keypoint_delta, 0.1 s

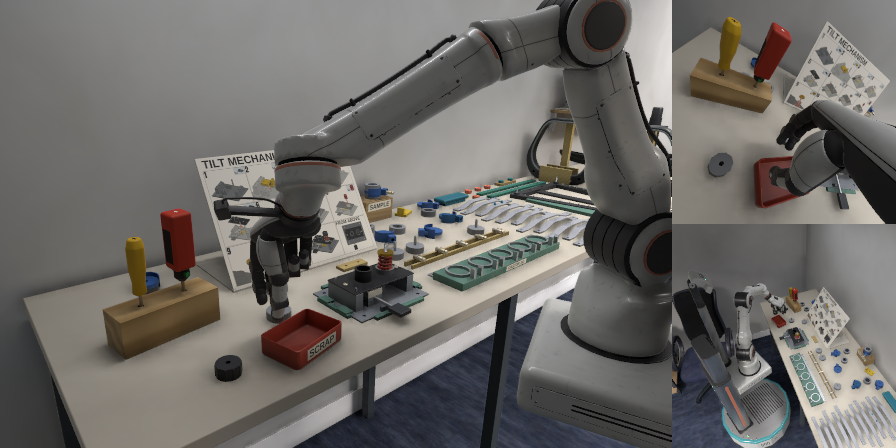R -104 382 737, 0 100 -2, -35 1 94, 44, tips 22 35 176, 33 101 178, 9 100 177, -14 57 93, -30 55 84. Base. Camera 476, 0 31 95, 100 -1 0

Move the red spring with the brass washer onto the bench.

R536488540500499497501499506t500497500i500499500m500501501r500500501l500500501 B500500500
